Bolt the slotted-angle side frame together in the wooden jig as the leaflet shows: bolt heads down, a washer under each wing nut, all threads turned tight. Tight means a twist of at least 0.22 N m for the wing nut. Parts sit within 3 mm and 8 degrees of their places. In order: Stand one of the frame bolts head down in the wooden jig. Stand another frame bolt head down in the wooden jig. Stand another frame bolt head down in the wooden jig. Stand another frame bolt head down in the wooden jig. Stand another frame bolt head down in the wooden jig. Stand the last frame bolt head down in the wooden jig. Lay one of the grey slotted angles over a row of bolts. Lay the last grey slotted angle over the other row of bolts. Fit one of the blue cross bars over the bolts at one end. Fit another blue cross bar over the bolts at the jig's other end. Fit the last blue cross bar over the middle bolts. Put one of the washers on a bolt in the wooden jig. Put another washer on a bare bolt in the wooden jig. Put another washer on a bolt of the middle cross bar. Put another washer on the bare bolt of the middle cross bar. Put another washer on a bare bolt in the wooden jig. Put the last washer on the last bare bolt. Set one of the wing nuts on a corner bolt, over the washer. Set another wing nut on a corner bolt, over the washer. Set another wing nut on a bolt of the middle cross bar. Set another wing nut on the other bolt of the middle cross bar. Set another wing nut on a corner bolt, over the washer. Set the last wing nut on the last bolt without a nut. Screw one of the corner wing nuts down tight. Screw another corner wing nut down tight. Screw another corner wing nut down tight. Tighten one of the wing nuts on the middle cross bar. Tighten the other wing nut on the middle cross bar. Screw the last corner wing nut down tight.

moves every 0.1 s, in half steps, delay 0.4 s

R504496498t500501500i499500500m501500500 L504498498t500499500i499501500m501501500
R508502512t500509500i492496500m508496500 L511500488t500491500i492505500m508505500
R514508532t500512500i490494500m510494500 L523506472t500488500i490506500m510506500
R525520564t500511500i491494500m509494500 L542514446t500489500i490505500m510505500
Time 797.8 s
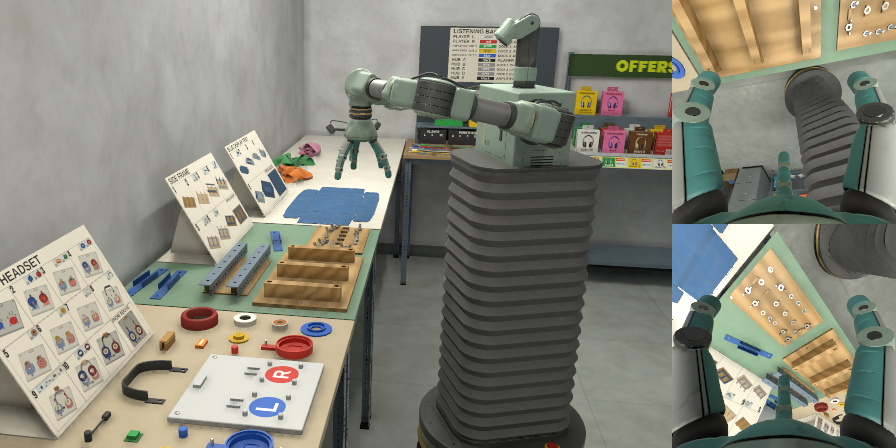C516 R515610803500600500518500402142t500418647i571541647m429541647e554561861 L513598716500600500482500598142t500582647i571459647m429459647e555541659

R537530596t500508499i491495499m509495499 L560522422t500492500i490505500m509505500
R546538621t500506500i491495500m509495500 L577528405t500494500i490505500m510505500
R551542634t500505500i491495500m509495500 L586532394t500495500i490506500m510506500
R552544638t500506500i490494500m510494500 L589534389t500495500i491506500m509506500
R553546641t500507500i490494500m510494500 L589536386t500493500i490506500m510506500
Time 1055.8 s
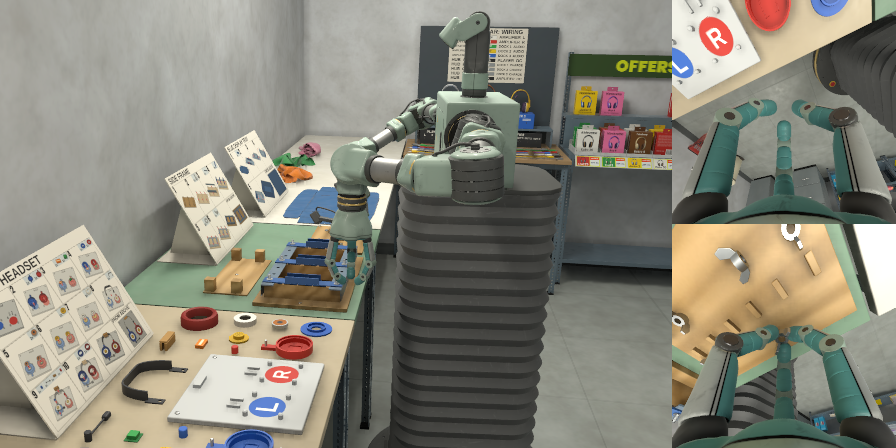C516 R515662803500600500596500527013t500484647i511506647m487508647e574571826 L503626584500600500507500600021t500519646i516491647m484491647e555561538

R439470365500426500500e374522454
R441470367500426500500
R441472367500424500500
R441476367500424500500
R439482365500424500500
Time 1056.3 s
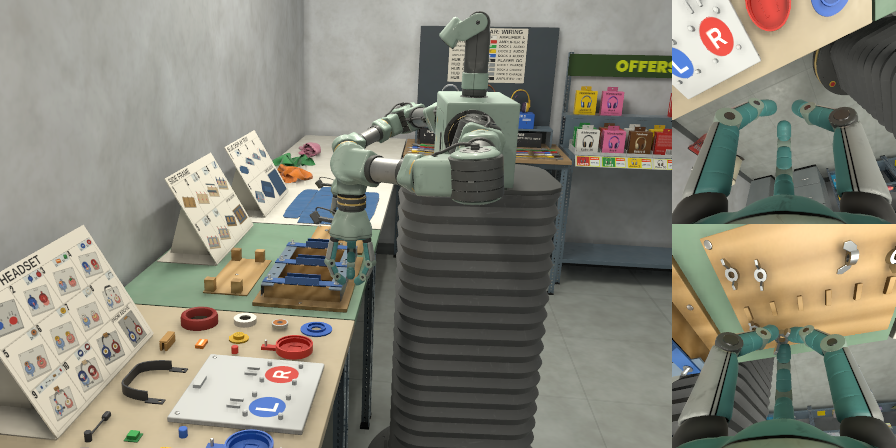C516 R503654779500600500574500568013t500484647i510507646m487507646e556576822 L503626584500600500507500600021t500519646i516491647m484491647e555561538

R438488364500424500500i497498499
R439492365500424500500
R441494364497424500500
R439496365497424500500
R439496365499424501500
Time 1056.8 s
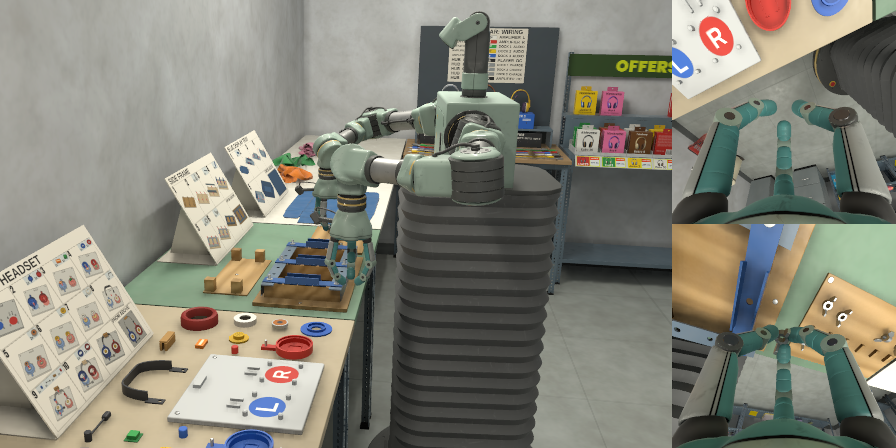C516 R489649749500600500524500597013t500484647i510507646m486507646e527578807 L503627584500600500507500600021t500519646i516491647m484491647e556561538

R439498365499424501500
R439498365499424501500
R441498367499424501500
R441498367499424501500
R441500369499424501500
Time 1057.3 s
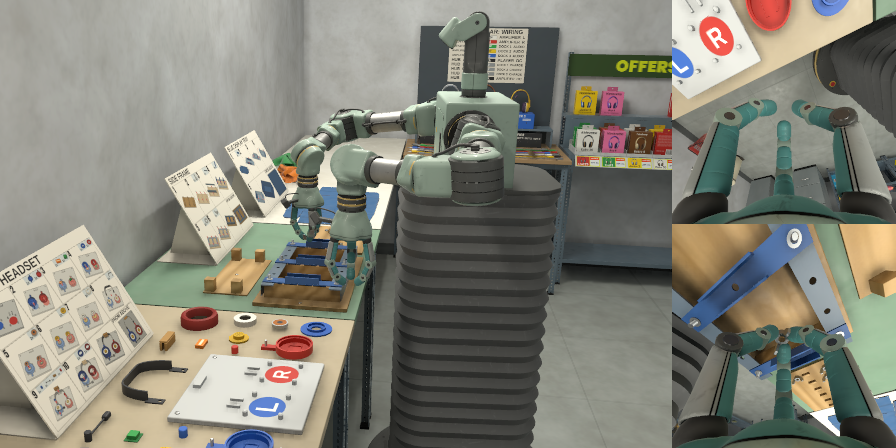C516 R475648718500600500465500594013t500484647i510507646m487507646e504576781 L503627584500600500507500600021t500519646i516491647m484491647e556561538

R444506375499430501500
R449510387499436501500
R461514412499450501500
R473512440499464501500
R487508469499480501500
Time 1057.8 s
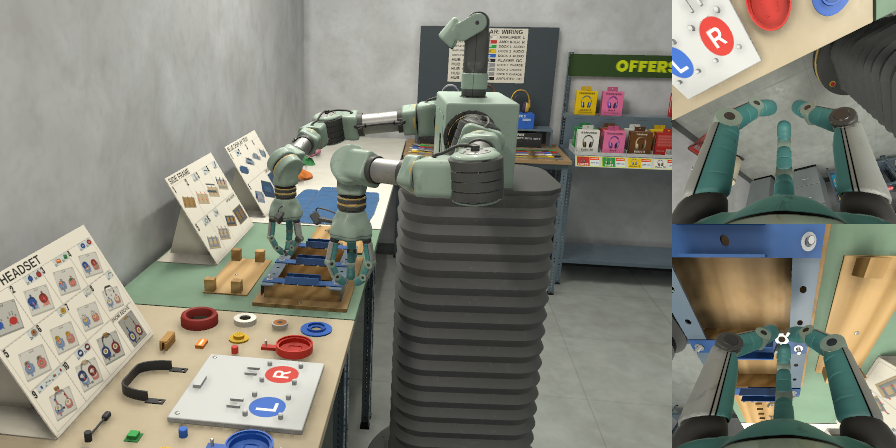C516 R461648688501600500418501558013t500484647i510507646m487507646e492573749 L503627584500600500507500600021t500519646i516491647m484491647e556561538

hold
Ri498499499
R503498503500500503500
hold
hold
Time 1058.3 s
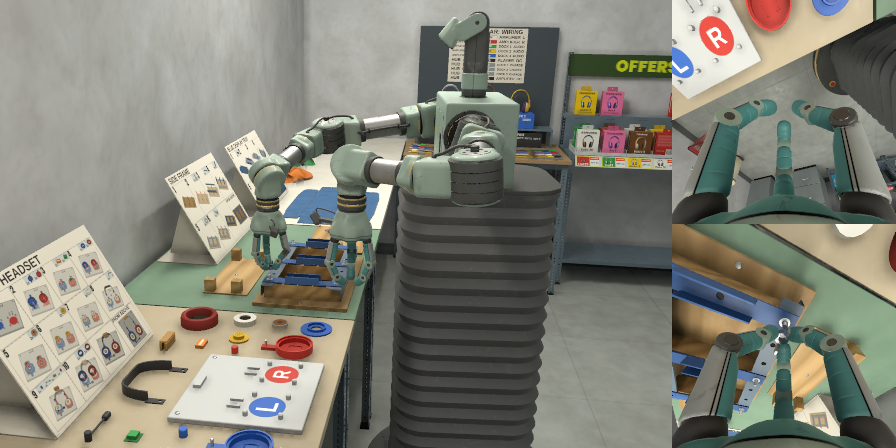C516 R452651669501600500403501525013t500484647i510507646m487507646e492574725 L503627583500600500507500600021t500519646i516491647m484491647e556561538

R500504500
R500512500
R501518499
R503516500
R501510501
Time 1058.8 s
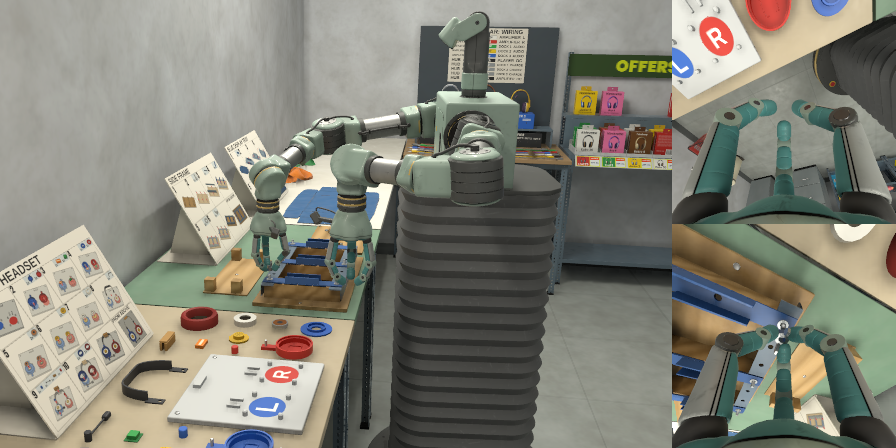C516 R452652668500600500403500524013t500484647i510507646m487507646e492574724 L503627584500600500507500600021t500519646i516491647m484491647e556561538

hold
hold
hold
hold
hold
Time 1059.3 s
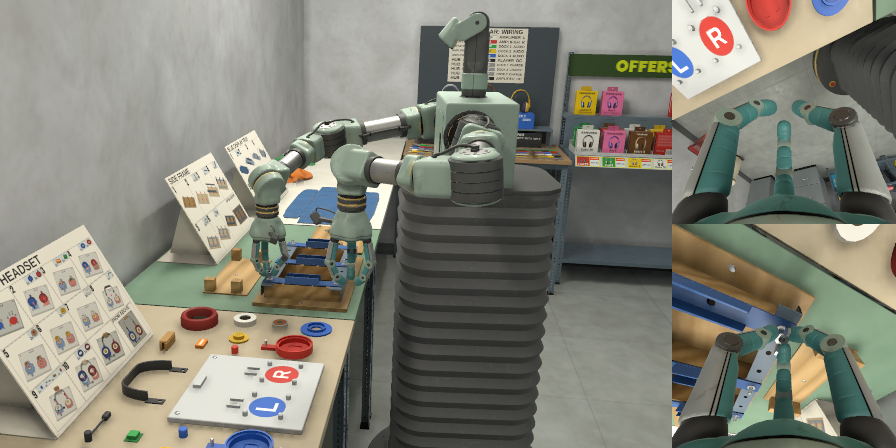C516 R452655668500600500403500524013t500484647i510507646m487507646e493577723 L503627584500600500507500600021t500519646i516491647m484491647e556561538

hold
R504496504
hold
hold
hold
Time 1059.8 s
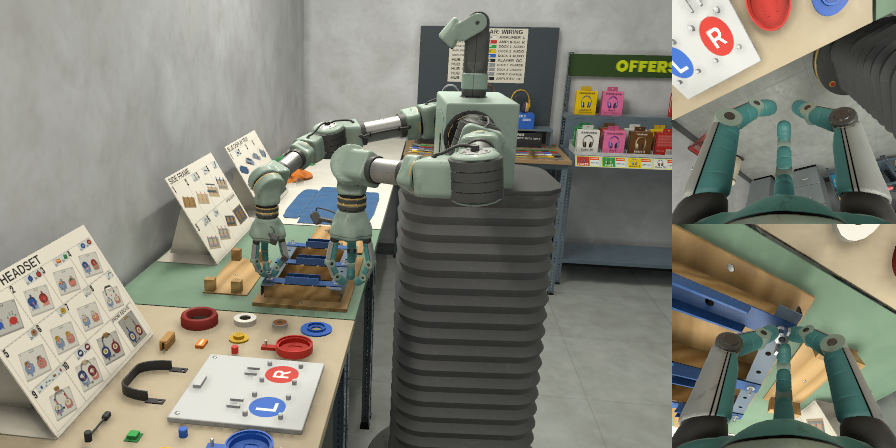C516 R452655668500600500403500524013t500484647i510507646m487507646e493577723 L503627584500600500507500600021t500519646i516491647m484491647e556561538

R503502503
R503506503500506500500
R503506503500546500500e504520490
R503502506500590500500
R503498506500622500500
R502496507500630500500
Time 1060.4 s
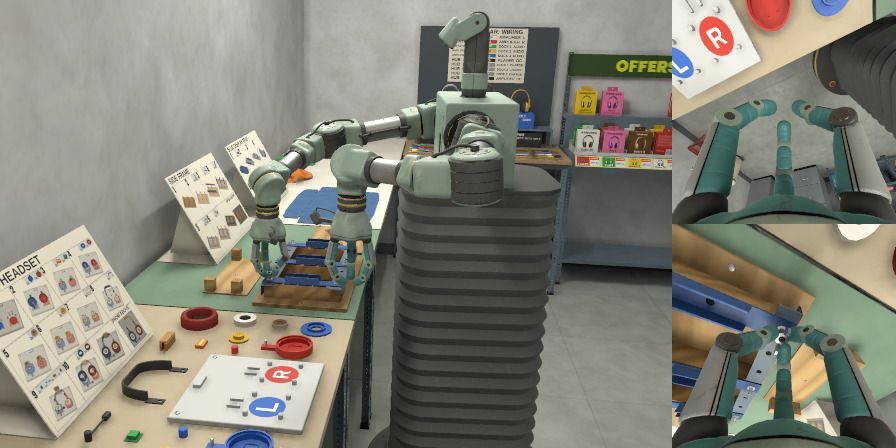C516 R452655668500600500403500524013t500484647i510507646m487507646e493577723 L503627584500600500507500600021t500519646i516491647m484491647e556561538

R503498506500634500500t500505498m503495498
R505498507499634501500e503520503
R505496507499634501500e504524504
R506496505500634500500e506524500
R506498505500634500500e506520497
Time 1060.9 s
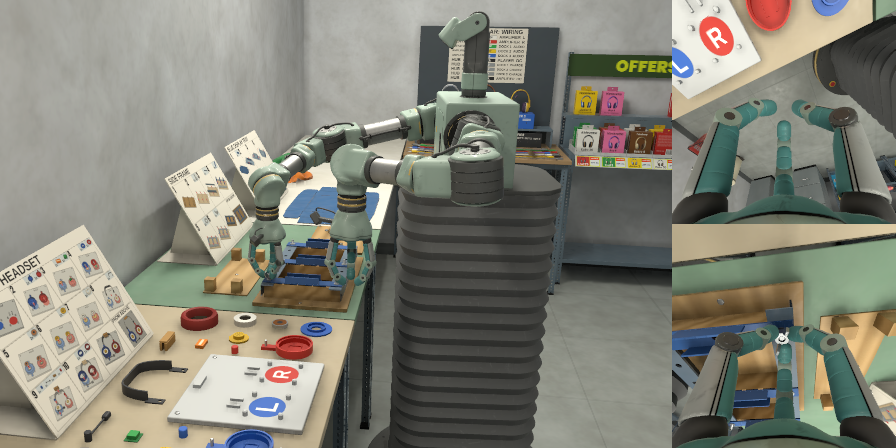C516 R452657669500600500437500578013t500484647i511506646m487508646e493580724 L503627584500600500507500600021t500519646i516491647m484491647e556561538

R507498504500636500500e505522494
R507498504501636501500e508522497
R507498504500634500500e507524493
R509498502500634500500e507526490
R507496501500634500500e505516491
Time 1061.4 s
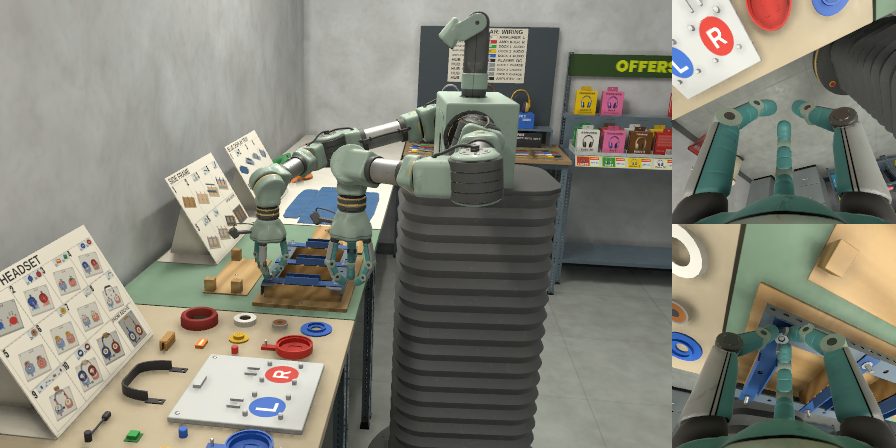C516 R452657669500600500535500594013t500484647i511506646m487508646e494585725 L503627584500600500507500600021t500519646i516491647m484491647e556561538

R507498501500634500500
R506498500500634500500e501502487
R506498500500634500500
R504496498500634500500e501494487
R504498498500636500500e500494489
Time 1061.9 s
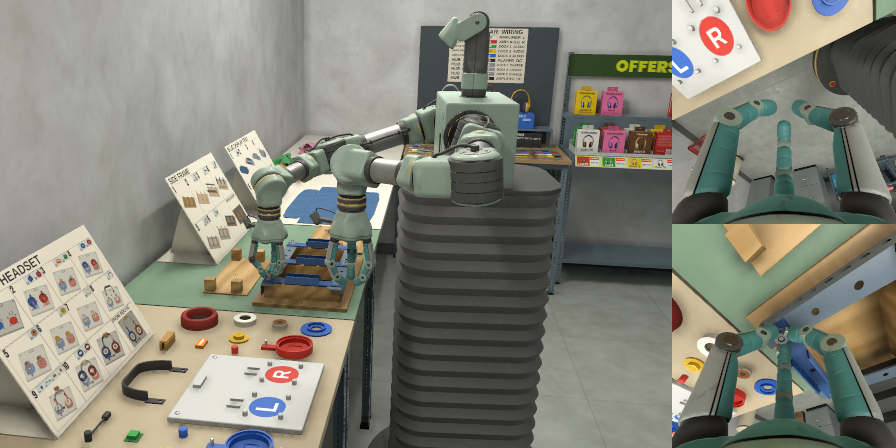C516 R453657669500600500599500517013t500484647i511506646m487508646e495590726 L503627584500600500507500600021t500519646i516491647m484491647e556561538

R504496498500636500500
R503498500500634500500e501498487
R501498499500634500500
R501496499500634500500e502496489
R501498499500634500500
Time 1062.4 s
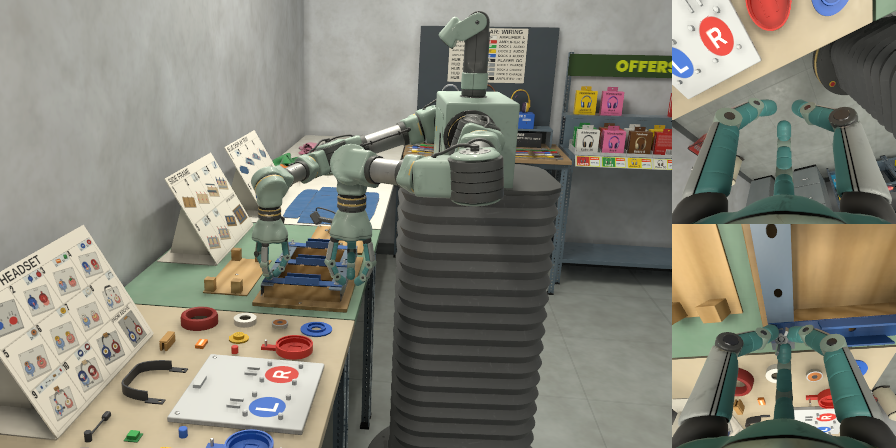C516 R453657669500600500565500424013t500484647i510506646m487508646e496590725 L503627584500600500507500600021t500519646i516491647m484491647e556561538

R500496500500634500500
R501498501500628500500
R501498501499588501500
R503498503499544501500
R503496503
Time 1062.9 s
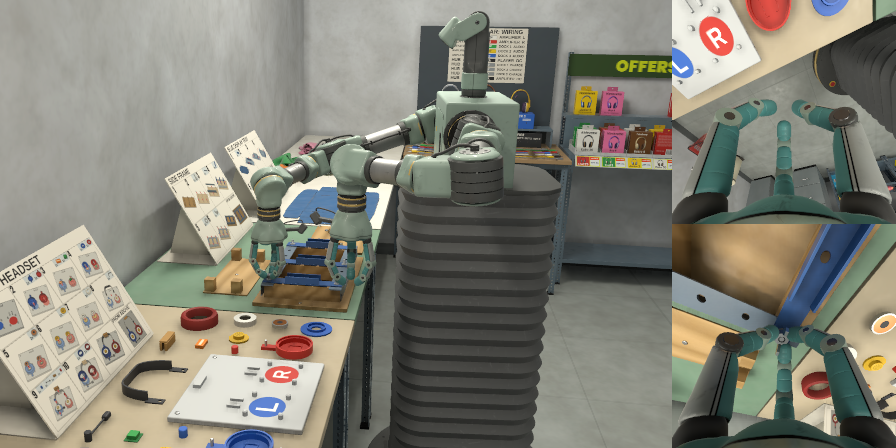C516 R453657668500600500467500406013t500485647i510507646m487508646e496590724 L503627584500600500507500600021t500519646i516491647m484491647e556561538

hold
hold
R503498503500500500500t500503499m502496499
Rt500501500i499500500m501499500
Rt500499500i501500500m499500500
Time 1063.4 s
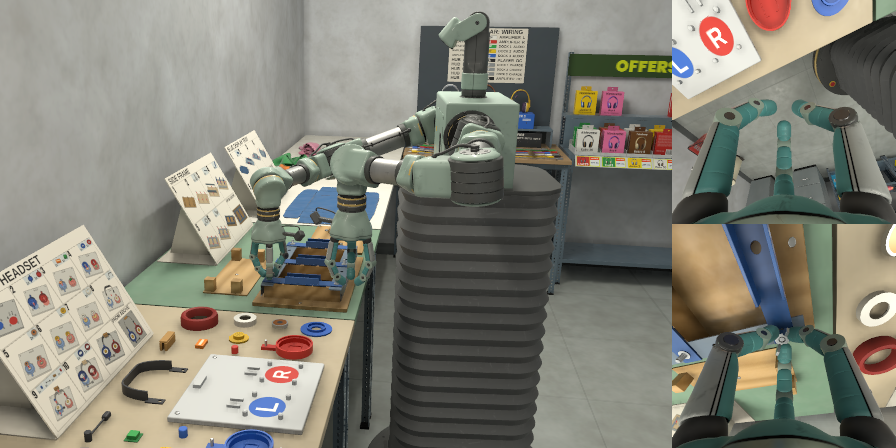C516 R452657668500600500419500441013t500485647i510507646m487508646e497592723 L503627584500600500507500600021t500519646i516491647m484491647e556561538

Rt500498500i502501500m498501500
Rt500497500i503502500m497501500
Rt500497500m497501500
hold
Rm498500500
R503492503t500497500i505502500m496501500
R503474503t500496500i506503500m495502500
R503456506500496500500
R508448518500482500500
R514454538500462500500m500499500
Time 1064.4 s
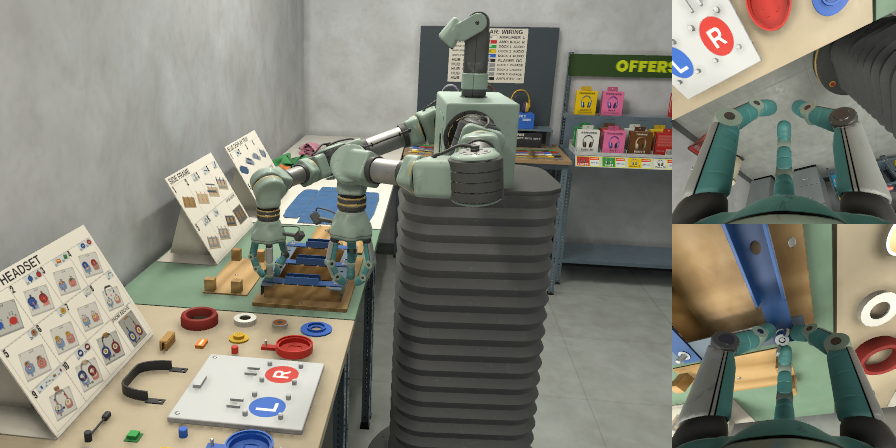C516 R452657668500600500419500441021t500481647i514509647m484511647e497593723 L503627584500600500507500600021t500519646i516491647m484491647e556561538

R521470563500434500500
R526484581500412500500
R531494596500394500500
R536496606500384497500
R536498612500380497500
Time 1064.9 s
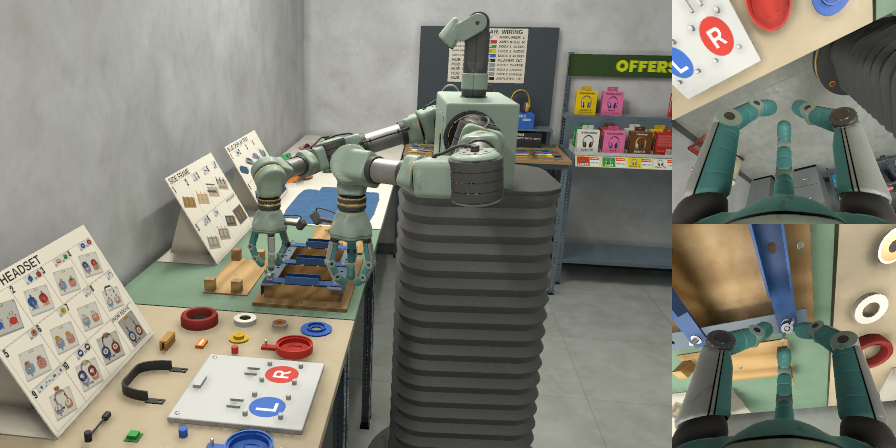C516 R453649670500600500426500433031t500477647i519512647m479512647e495588728 L503627584500600500507500600021t500519646i516491647m484491647e556561538

R537498613501378499500
R537498613500376500500
R536496612500376500500
R536498612501376499500
R536498612501376499500
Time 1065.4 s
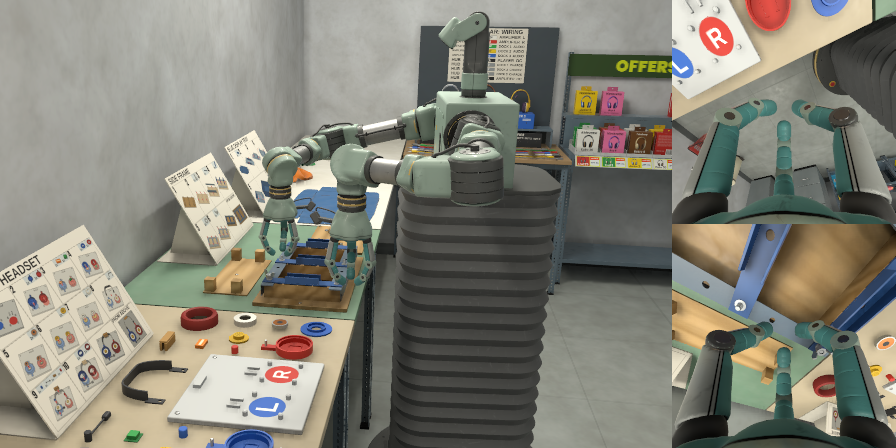C516 R459648691500600500496500400030t500477647i520512647m480511647e495583753 L503627584500600500507500600021t500519646i516491647m484491647e556561538

R536498612501376499500
R536496612499376499500
R536496612499376499500
R536498612500376500500
R536500612500376500500
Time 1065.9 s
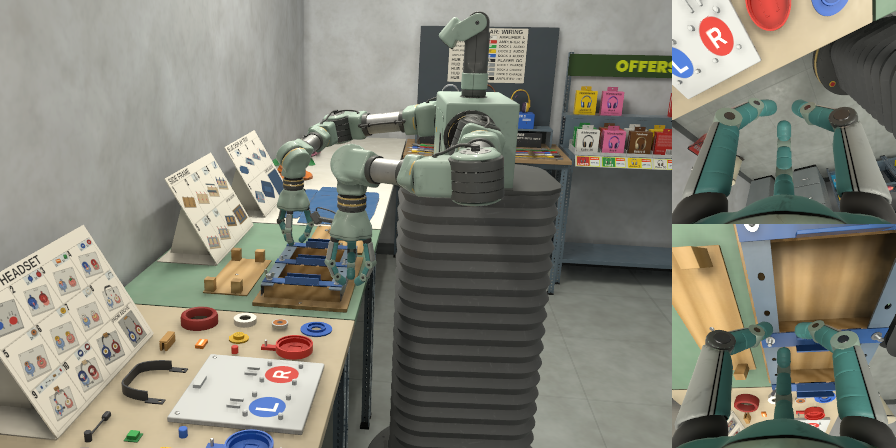C516 R467648716500600500580501440030t500477647i520512647m480511647e501575776 L503627584500600500507500600021t500519646i516491647m484491647e556561538

R536506612500376500500
R536522612501376499500
R537542610500378500500
R535562603500386500500
R531570594500396500500
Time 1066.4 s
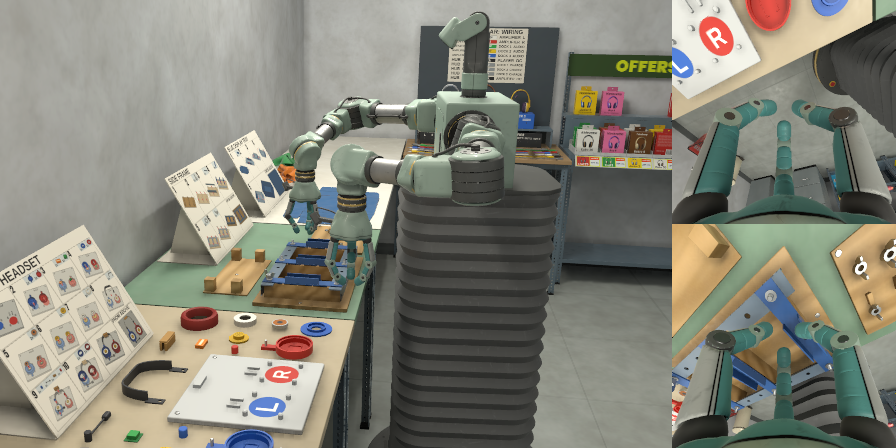C516 R474648741500600500595500531030t500477647i520512647m480511647e514567796 L503627584500600500507500600021t500519646i516491647m484491647e556561538

R523562573500418500500
R516546550500442500500
R510524528501468501500
hold
R503498503
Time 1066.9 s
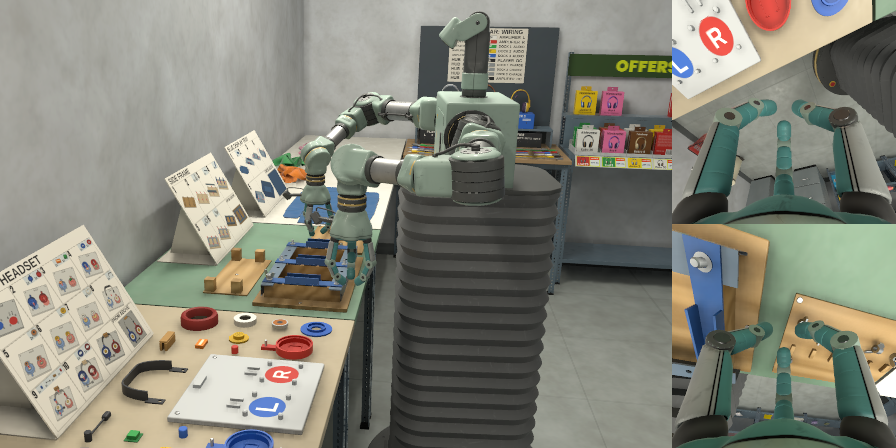C516 R482658765500600500534500594030t500477647i520512647m480511647e527566808 L503627584500600500507500600021t500519646i516491647m484491647e556561538

R503498500500500500500
hold
hold
hold
hold
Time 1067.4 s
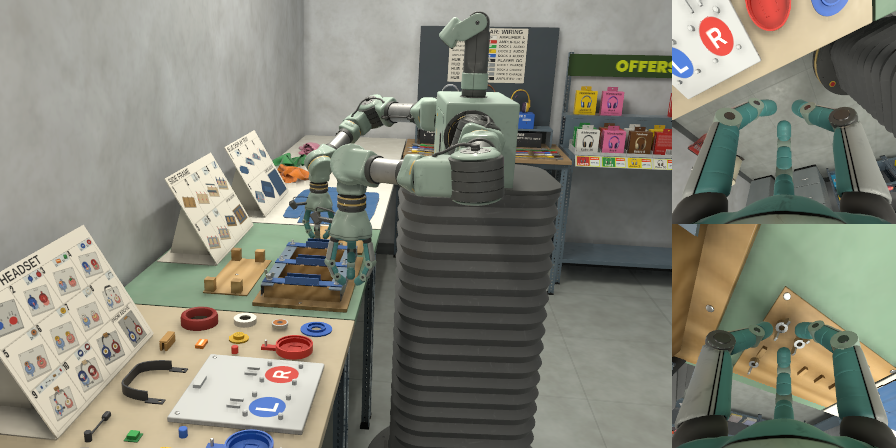C516 R484664772500600500508500600030t500477647i520512647m480511647e530568810 L503627584500600500507500600021t500519646i516491647m484491647e556561538

R501498499
hold
hold
R500498500
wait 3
R504506498500508500500
R506516497500516500500
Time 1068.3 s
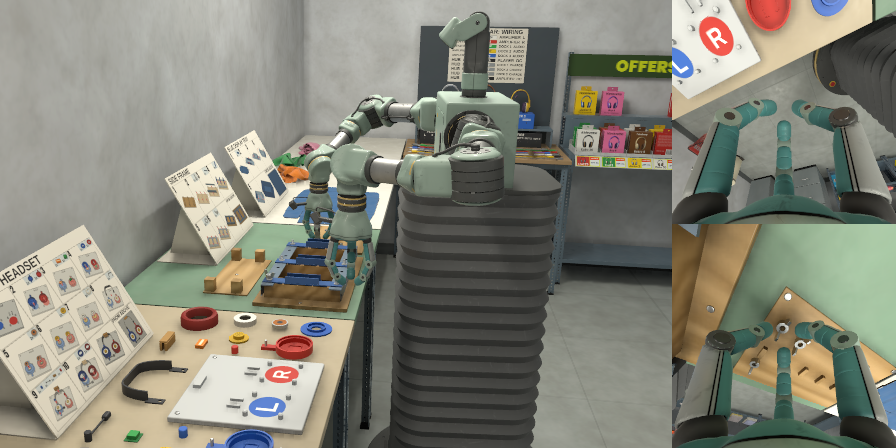C516 R484665771500600500508500600030t500477647i520512647m480511647e530568810 L503627584500600500507500600021t500519646i516491647m484491647e556561538

R506530497500514500500
R504534498t500505499i496497500m504498500
R503524500t500506499
Rt500506500i496497500m504498500
Rt500505500i495497500m504498500
